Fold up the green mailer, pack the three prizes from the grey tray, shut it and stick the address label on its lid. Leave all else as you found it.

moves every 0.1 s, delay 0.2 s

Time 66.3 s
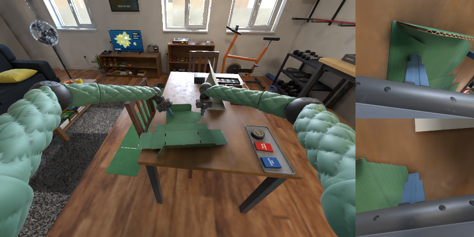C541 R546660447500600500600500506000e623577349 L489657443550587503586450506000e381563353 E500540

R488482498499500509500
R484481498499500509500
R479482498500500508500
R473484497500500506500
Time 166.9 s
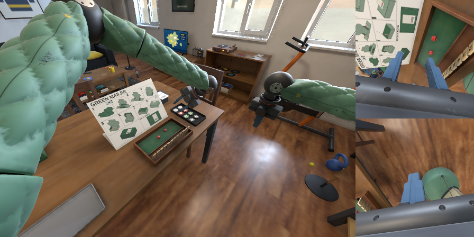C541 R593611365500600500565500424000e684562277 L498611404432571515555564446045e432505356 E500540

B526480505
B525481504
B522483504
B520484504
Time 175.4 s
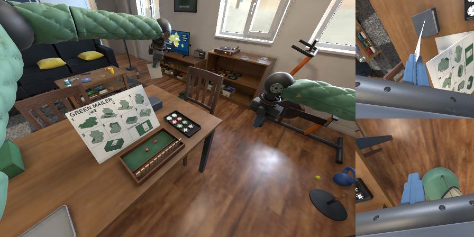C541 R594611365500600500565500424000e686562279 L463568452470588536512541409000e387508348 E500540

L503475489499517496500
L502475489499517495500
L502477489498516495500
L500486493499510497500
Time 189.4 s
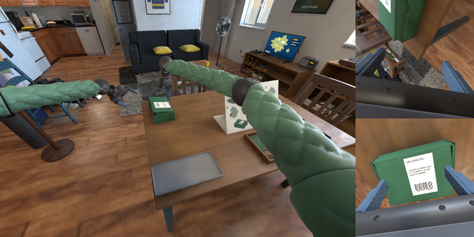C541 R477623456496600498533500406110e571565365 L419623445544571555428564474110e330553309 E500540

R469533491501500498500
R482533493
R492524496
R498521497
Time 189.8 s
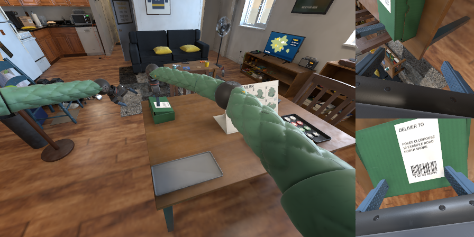C541 R460634452501600499534499406110e554569365 L419623445544571555428565474110e330553309 E500540

R498519497
R496511497
R495503497
R497502497
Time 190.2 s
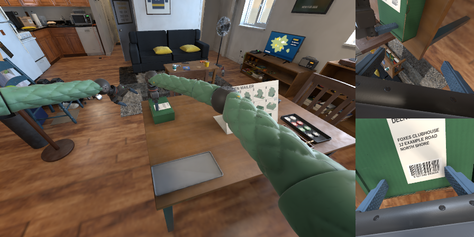C541 R458643452500600500533500406110e551574365 L419623445544571555428564474110e330553309 E500540

hold
hold
hold
R500499498
R500496498
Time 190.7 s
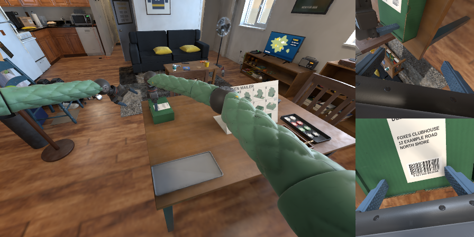C541 R457643451501600500534500406110e549574365 L419623445544571555428564474110e330553310 E500540

R500492498
R501484498 L501497498
R502466498
R506450498
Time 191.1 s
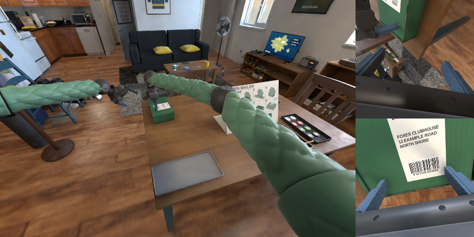C541 R457641451501600500533500406110e550573364 L419623445544571555428564474110e330553309 E500540

R520448494e512485503
R534458490e529489502
R547470487e541494501
R551475486
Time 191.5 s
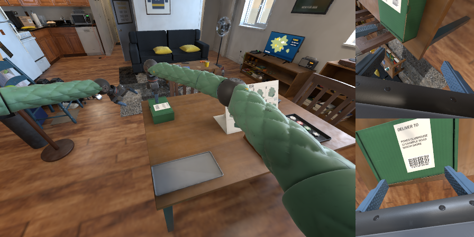C541 R462623450500600500533500406110e557565366 L419623445544571555428565474110e330553309 E500540

R552479485
R549479485
R531487489
R513494495
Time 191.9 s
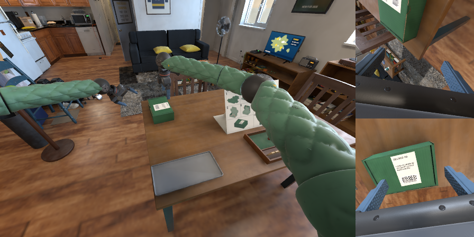C541 R482613444500600501534500406110e580561365 L419623445544571555428564474110e329553309 E500540

hold
hold
hold
R502499499
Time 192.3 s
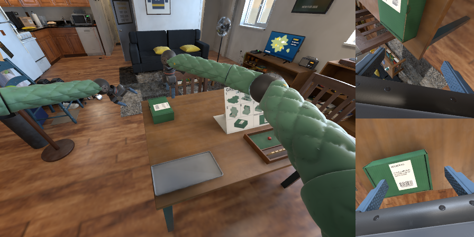C541 R487610442500600500533500406110e588560364 L419623445544571555428565474110e329553309 E500540

hold
hold
hold
hold
hold
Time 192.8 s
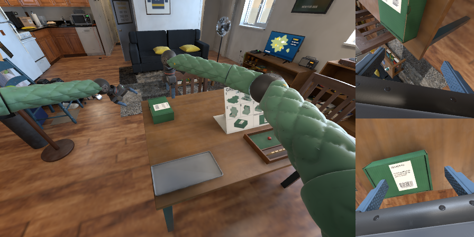C541 R488611442500600500533500406110e588560364 L419623445544571555428564474110e329553309 E500540

hold
hold
hold
hold
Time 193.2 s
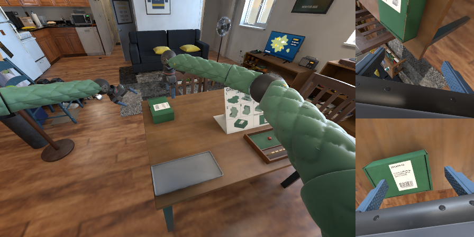C541 R488611442500600500533500406110e588560364 L419623445544571555428564474110e329553309 E500540

hold
hold
hold
hold
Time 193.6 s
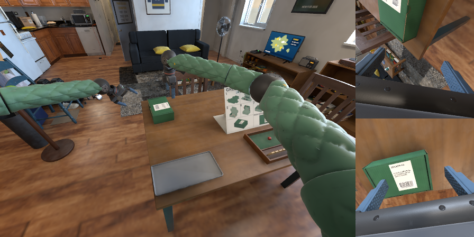C541 R488611442500600500533500406110e588560364 L419623445544571555428564474110e329553309 E500540

done
